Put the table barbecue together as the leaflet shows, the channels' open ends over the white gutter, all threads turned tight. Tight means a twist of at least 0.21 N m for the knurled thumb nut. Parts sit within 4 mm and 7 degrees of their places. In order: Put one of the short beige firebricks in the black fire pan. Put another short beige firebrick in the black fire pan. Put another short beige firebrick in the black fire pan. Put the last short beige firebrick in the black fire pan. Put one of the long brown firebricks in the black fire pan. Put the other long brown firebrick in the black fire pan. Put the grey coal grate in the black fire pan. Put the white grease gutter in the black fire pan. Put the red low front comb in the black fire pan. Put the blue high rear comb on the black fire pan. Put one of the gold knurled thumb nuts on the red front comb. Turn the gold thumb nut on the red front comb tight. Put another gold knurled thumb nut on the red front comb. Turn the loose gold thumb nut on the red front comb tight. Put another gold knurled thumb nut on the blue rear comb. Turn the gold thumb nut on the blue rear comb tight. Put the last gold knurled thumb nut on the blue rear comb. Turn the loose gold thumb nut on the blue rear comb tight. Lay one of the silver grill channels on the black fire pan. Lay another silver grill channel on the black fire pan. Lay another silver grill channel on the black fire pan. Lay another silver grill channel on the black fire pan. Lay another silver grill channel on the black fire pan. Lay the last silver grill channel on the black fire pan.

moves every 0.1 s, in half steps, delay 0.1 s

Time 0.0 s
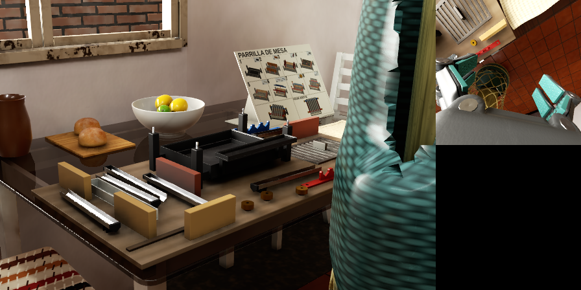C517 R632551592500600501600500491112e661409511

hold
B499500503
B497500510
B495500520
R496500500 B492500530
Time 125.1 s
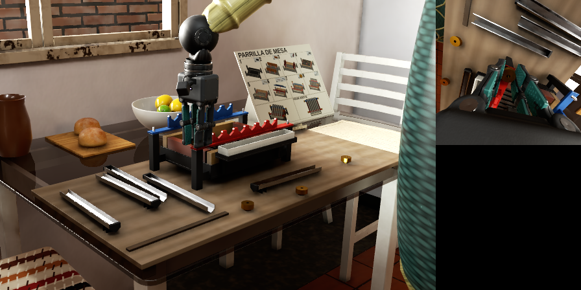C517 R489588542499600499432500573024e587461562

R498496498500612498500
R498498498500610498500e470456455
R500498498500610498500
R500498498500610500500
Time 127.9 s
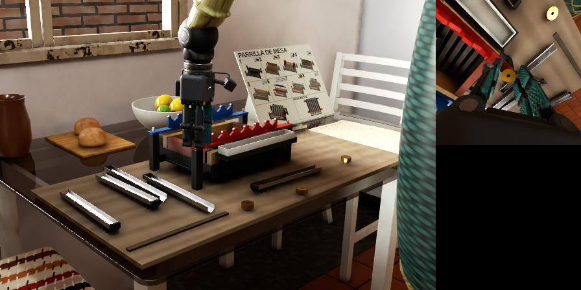C517 R489588542499600500469500405035e544434493

R500500500500428500500
R500502502500404500500
R500502500500394502500e543496570
R500498498500390502500
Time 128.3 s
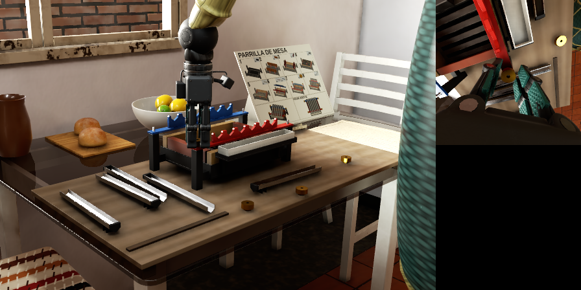C517 R489588543499600500533500406035e550433504

R500498500502390500500e545502572
R500498500502390500500
R500500500500390500500
R500500500500392500500
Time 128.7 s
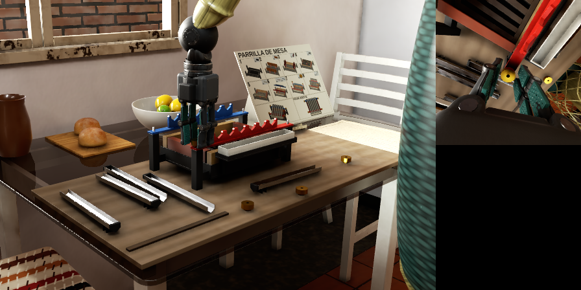C517 R489588543499600500588501452035e557434516

R498500500500392502500e545522572
R498500498500390502500
R500500500500390500500
R500500498500390500500e545534570
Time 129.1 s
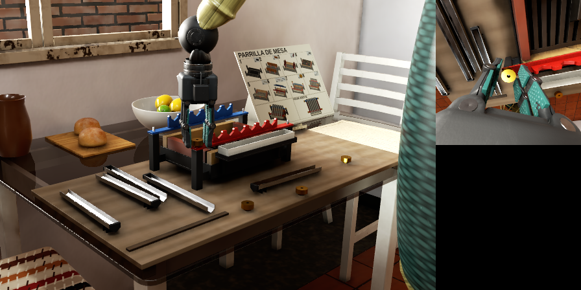C517 R489588543499600500595501532035e567438530

R498498498500390500500
R500500500500390500500e541540566
R500500500500390502500
R500500498500390502500e537544558
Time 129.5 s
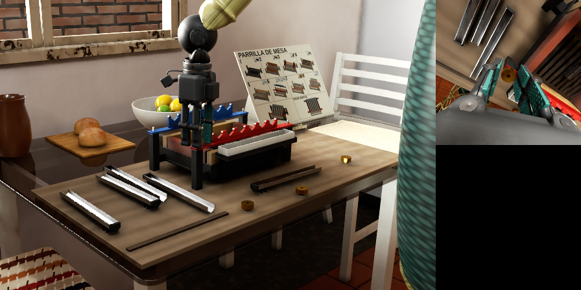C517 R489588543500600500539500592035e576446545

R500500498502390502500
R500500500502390500500e532546550
R498500500502390500500
R500500500500390500500
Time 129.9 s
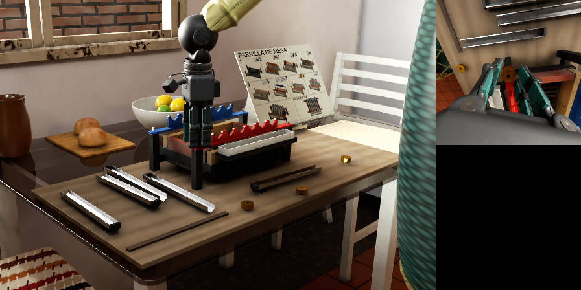C517 R489588542499600500459500591035e583455556

R500500498500390500500e524544537
R500500498500392500500
R500502498500394500500e521540529
R500500498500396502500
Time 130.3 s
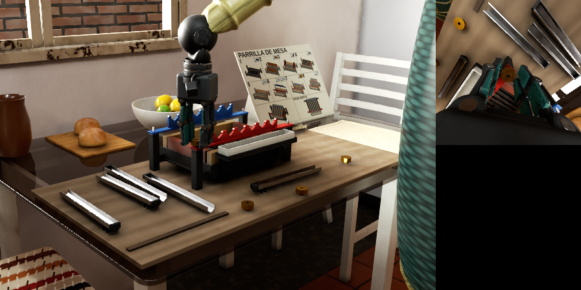C517 R489588542500600500402500522035e589466566

R500500500500396502500e519536525
R500500500502394500500
R500502500502394500500e515532521
R500500498500396500500
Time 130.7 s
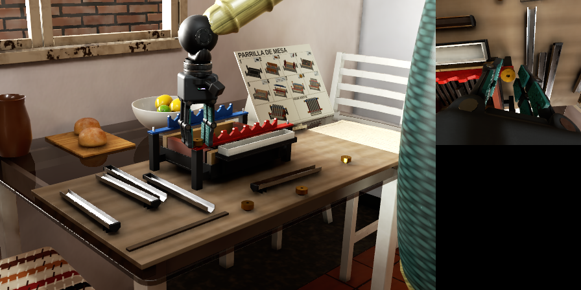C517 R489588542499600500416499446035e592473570

R502500498500396500500e511532517
R500500500502398502500
R500502500500404500500e509526512
R500500500500426500500
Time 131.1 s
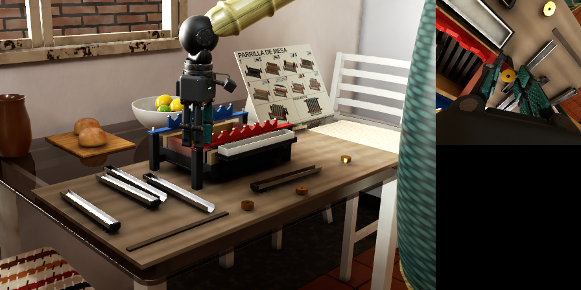C517 R489588542499600500476500403035e595479573

R500500498500464500500
R500500498500490500500
hold
hold
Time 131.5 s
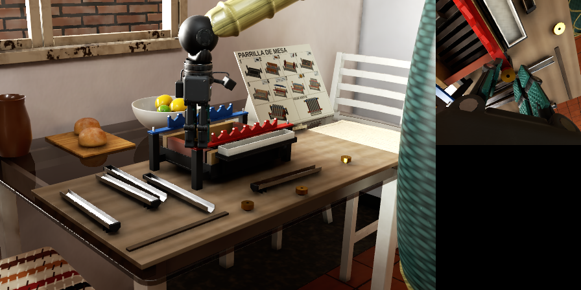C517 R489588542499600500493500400035e595480574

R500498500500500500481
R500498500
hold
hold
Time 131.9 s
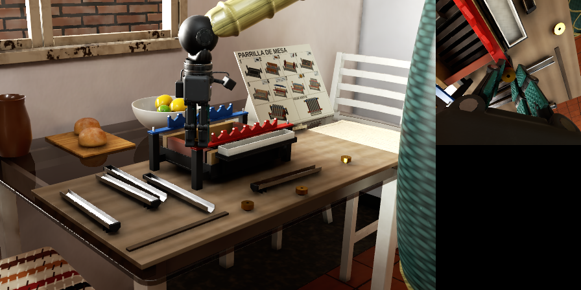C517 R489588542499600500493499400025e595480574

R500500498500514500500
R500500498500540500500e498494498
R500500498500566500500
R500500498500588500500e492478490
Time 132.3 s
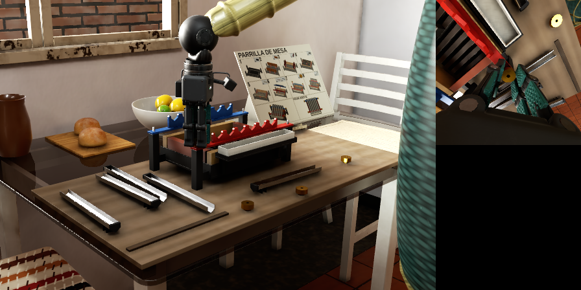C517 R489588542499600500466499406024e594479573

R498498498500600500500
R498498498500604500500e489474485
R498498498498606500500
R498498498498606500500e489470483
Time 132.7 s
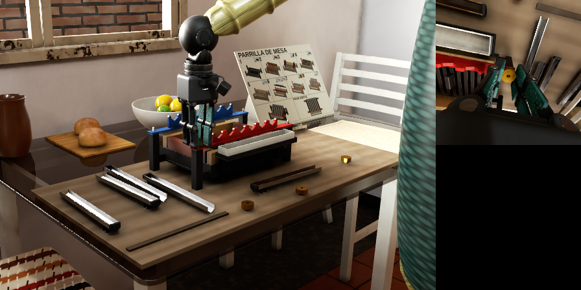C517 R489588542499600500415499448024e593474571

R498498498498604500500
R498498498500606500500e487468479
R498498498500606500500
R498498498498608500500
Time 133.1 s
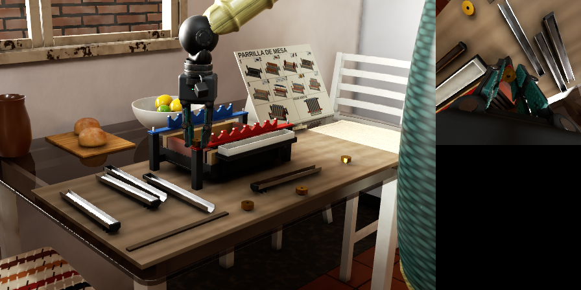C517 R489588542499600500403499525024e590468567

R498498498498610500500e479460469
R498498498498610498500
R498498498498610498500e474460463
R498498498500610498500
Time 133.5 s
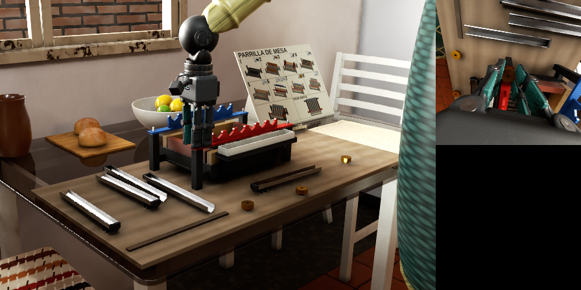C517 R489588542499600500461500592024e584457558

R498498498500610498500e470458457
R498498498500610500500
R498498498498612500500
R500498498498612500500e465460444
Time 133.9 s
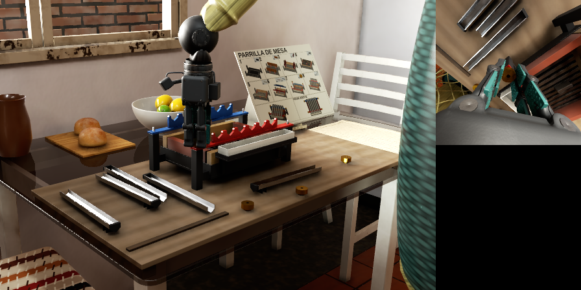C517 R489588542499600500533500594024e579450550

R500498498500610498500
R500498498500610498500e459464436
R500498498500610498500
R500500498500610498500
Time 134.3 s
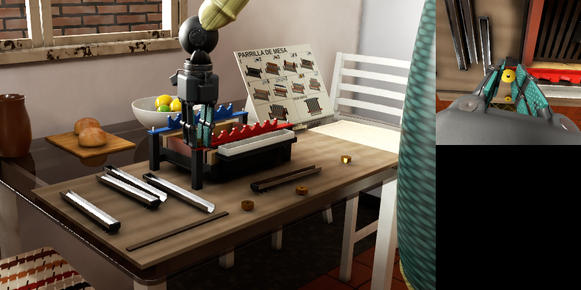C517 R489588543499600500592501539024e571441537

R500500498500610498500e457474432
R500500498500610498500
R500500500498610498500
R500500498498612498500
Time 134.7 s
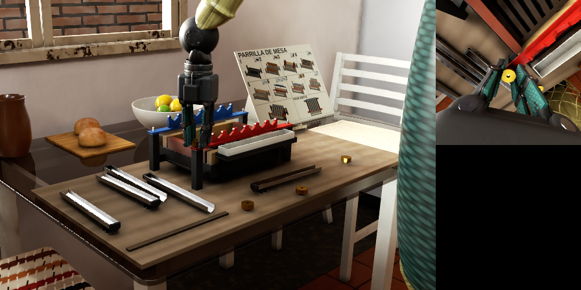C517 R489588543499600500591501458024e562436523

R500500498500612498500e455490428
R500500498500610496500
R500500498500606498500
R500500498500594498500
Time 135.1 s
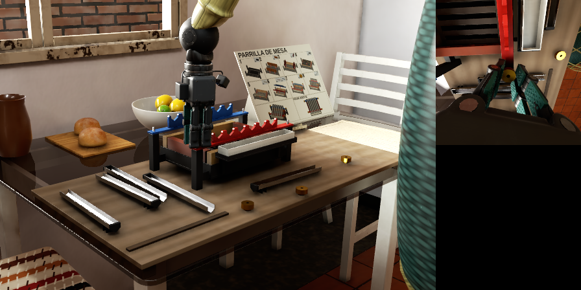C517 R489588543499600500530500405024e553433508

R500500500500582498500e468504450
R500500500500566498500
R500500500498550500500
R500500500500532500500
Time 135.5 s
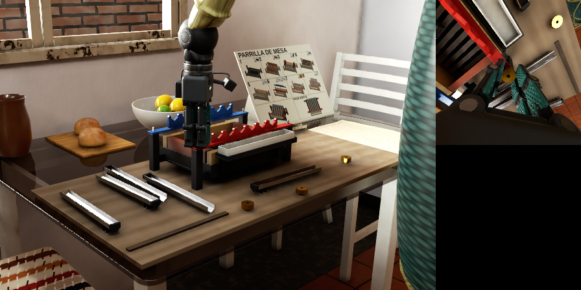C517 R489588543499600500478500402026e546434497

hold
hold
hold
hold
hold
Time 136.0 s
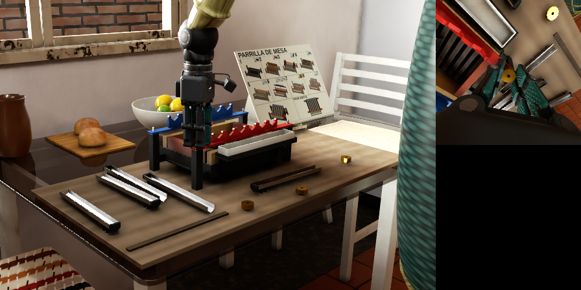C517 R489588543499600500468500405025e544434494

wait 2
R500500500500520500500
R500500500500540500500
R500500500500530500500
R500500500500512500500
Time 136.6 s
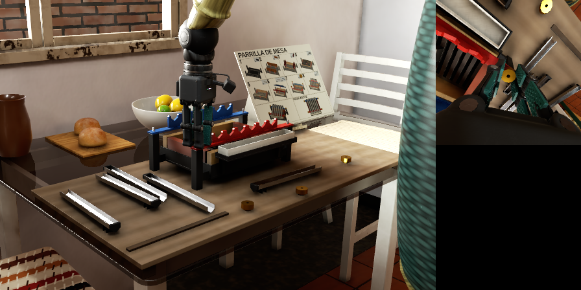C517 R489588543499600500452500412024e543435492

hold
hold
R500500500500522500490
R500500500500540500500e493504488
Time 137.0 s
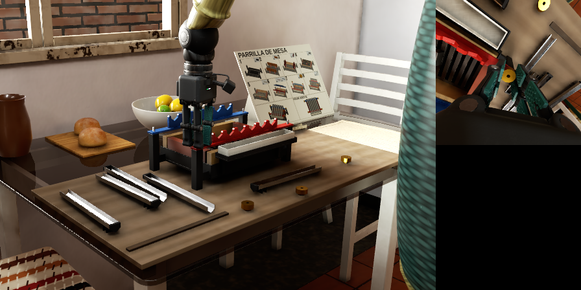C517 R489588543499600500445499417024e541435490

R500500500500532500500
hold
hold
hold
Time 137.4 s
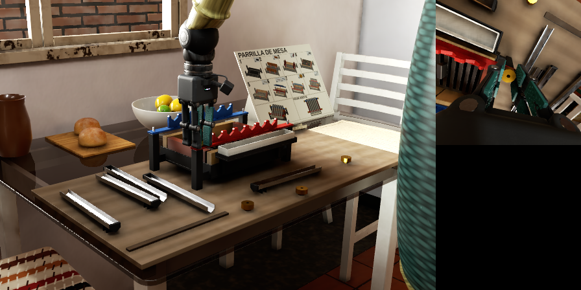C517 R489588543499600500434499425023e541435489

hold
R500500500500506500500
hold
hold
R500500500500504500511
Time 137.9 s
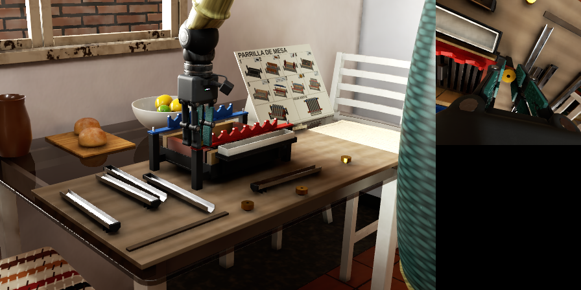C517 R489588543499600500433499426023e541436488

hold
hold
hold
R500500500500494500500
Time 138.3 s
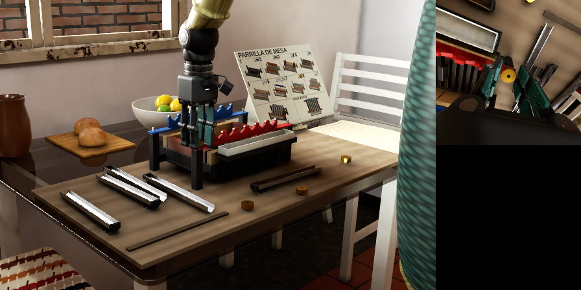C517 R489588543499600500432499427034e541436488

R500500500500460500500
R500500500500424500500
R502500500500402500500e539490564
R502500500500394500500
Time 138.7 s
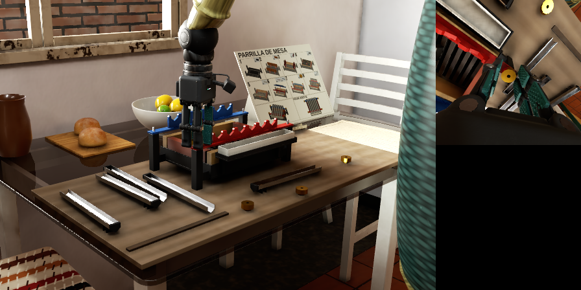C517 R489588543499600500464500407034e543435493

R500500500500400502500
R498498500500416502500
R500498500500450500500
hold
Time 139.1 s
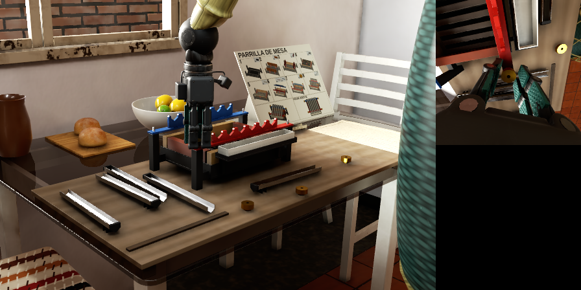C517 R489588543499600500532500405034e551434506

R500500498500498500500
hold
R500500500500500500481
hold
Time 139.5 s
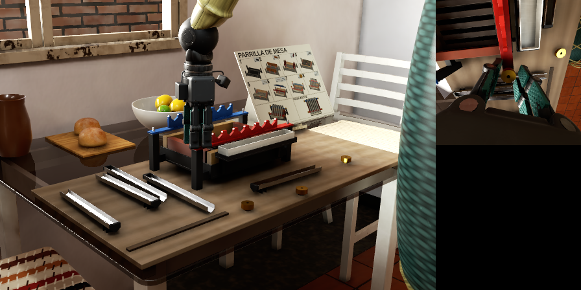C517 R489588543499600500535500406034e552434507

hold
hold
R500500500500504500500
R500500500500524500500e494498492
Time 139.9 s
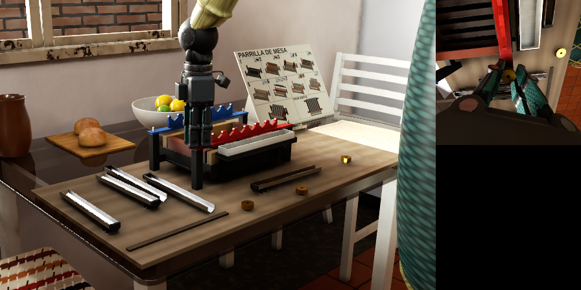C517 R489588543499600500534500406024e552434507

R500500500500542500500
R502498500500542500500
R500498500500530500500
R500498500500516500500
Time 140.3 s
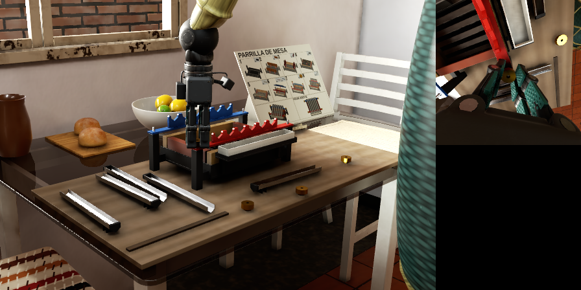C517 R489589543499600499510500400023e550434504

hold
R500498500500504500500
R500498500500502500490
hold
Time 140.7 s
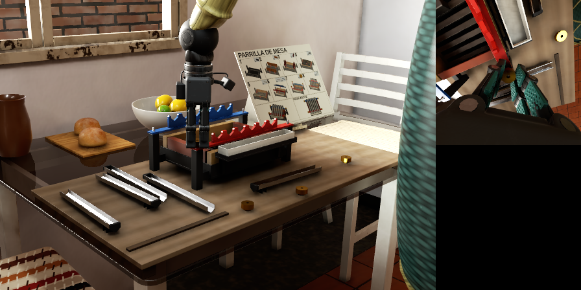C517 R489589543499600500506500400023e549434503

hold
R500496500
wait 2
R500496500500524500500
R500496500500542498500
R500494500500534498500
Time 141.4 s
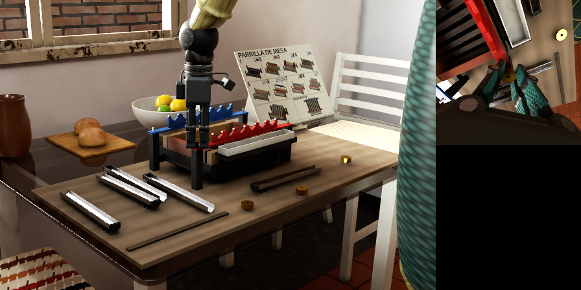C517 R489589543499600500495499400024e547434500

hold
hold
R500494500500526500500e498498490
R500494500500544500500
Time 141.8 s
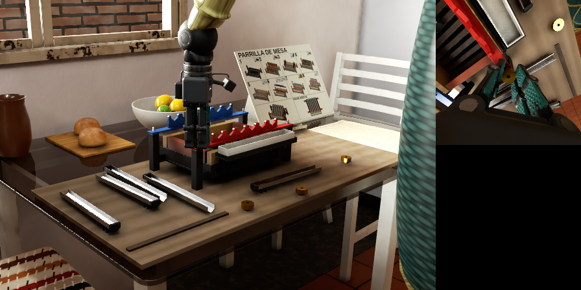C517 R489589543500600500486500401024e546434498

R500494500500536500500
hold
hold
R502494500500502500513
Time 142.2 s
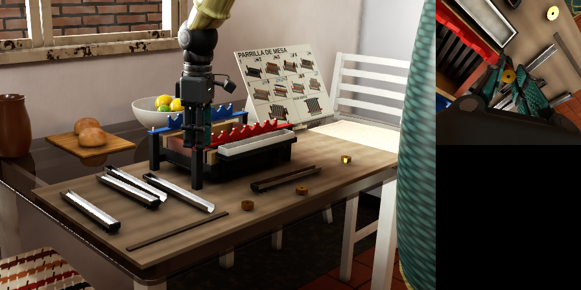C517 R489589543499600500466500406025e545435496

hold
hold
hold
R500500500
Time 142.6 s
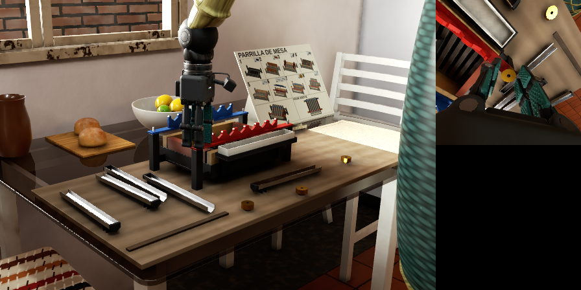C517 R489588543499600500466500406038e545434496

R500490498
R500474498
R500458498
R506454502500496500500
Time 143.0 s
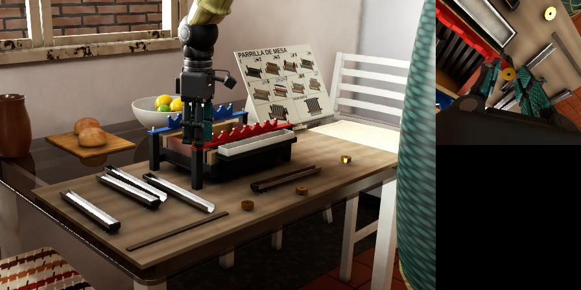C517 R489584543499600500466500406038e547431493

R529464515500468500500
R557478529500438500500
R578492542500416500500e584474586
R588500546500404500500e595480603
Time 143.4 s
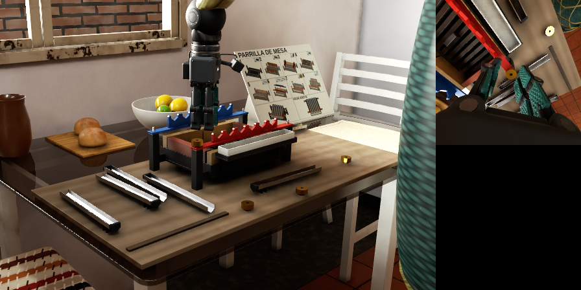C517 R495577546499600500489500401038e555426498

R590502546500402500500e599488601
R588502544500402500500e602494593
R588502544500400500500e604500587
R588502546500400498500e608504583
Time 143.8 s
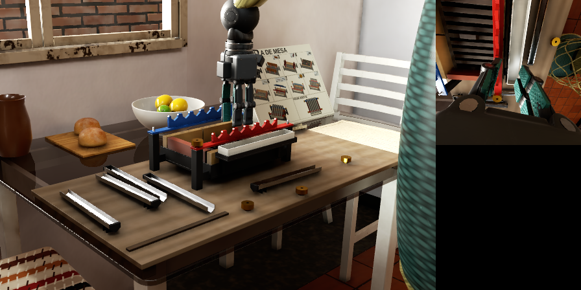C517 R514578556499600500558500418038e577423520

R590504546500400498500e612510581
R588504546500402500500e618516576
R590508544500402500500e623526574
R588514544502400498500e623536570
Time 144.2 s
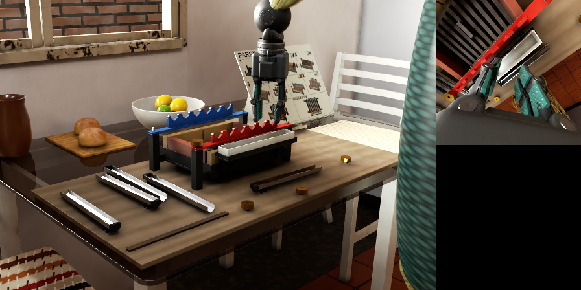C517 R534579566500600500598500480038e602425538

R588520546502400498500
R588524546500402500500
R588526546500402498500e626556554
R588528544502402498500e620562548
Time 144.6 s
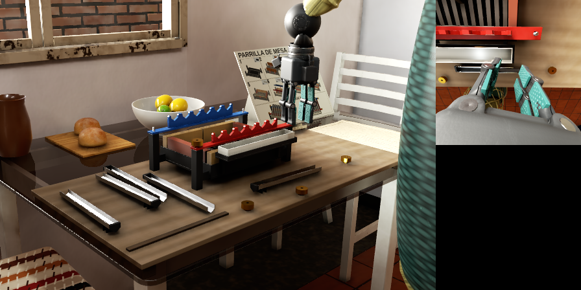C517 R556583578500600500580500560038e637438555

R582542542500408498500e606566541
R576558540500414498500e588570538
R574564540502416498500e581572532
R572562538502418500500
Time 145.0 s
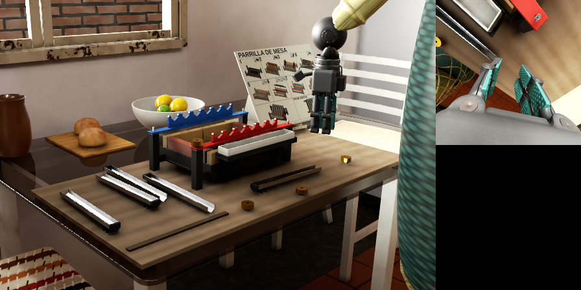C517 R571592586501600500531499595038e654450562

R567556531500428500500
R555546527500440498500e551550512
R539534522502454498500
R525522513502470500500
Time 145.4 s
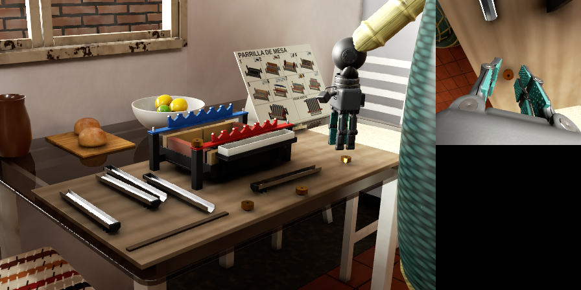C517 R586604593500600500477500597038e669464566

R514510505500486500500
hold
hold
hold
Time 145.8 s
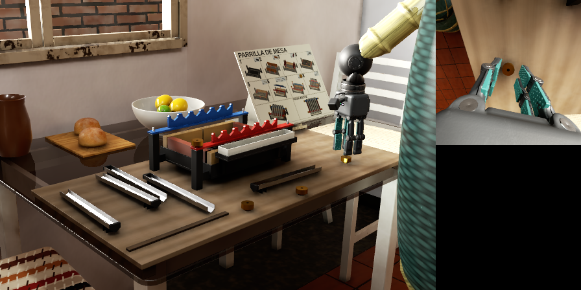C517 R590608595500600501463500593038e673467567

hold
R498510498
R498520498502498500500
R498526500e490512510
